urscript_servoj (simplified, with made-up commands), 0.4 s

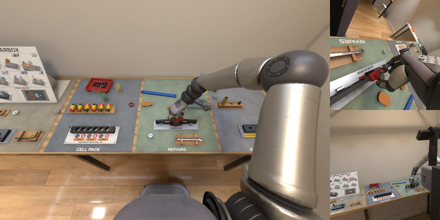R joints 123 18 21 93 8 -48 -120, 446 -56 69, 1 1 -100, -41 91 0, 8, tips 14 25 91, 15 54 92, 5 37 62, -8 34 56. Torso joints 780. Base. Head 0 56. Camera 122 -2 619, 56 0 -83, 0 -100 0
servoj([2.1382, 0.3174, 0.3705, 1.6311, 0.1473, -0.8330, -2.1018])
rq_move(231)
set_thumb([0.014, 0.025, 0.091])
set_index([0.015, 0.054, 0.092])
set_middle([0.005, 0.037, 0.062])
set_ring([-0.008, 0.034, 0.056])
set_torso([0.780])
set_base([0.000, 0.000, 0.0000])
set_head([0.0012, 0.9761])

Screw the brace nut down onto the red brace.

servoj([2.0222, 0.1736, 0.4338, 1.3854, -0.0669, -1.2224, -2.4066])
rq_move(230)
set_thumb([0.014, 0.025, 0.090])
set_middle([0.005, 0.037, 0.063])
set_head([-0.0004, 0.9737])
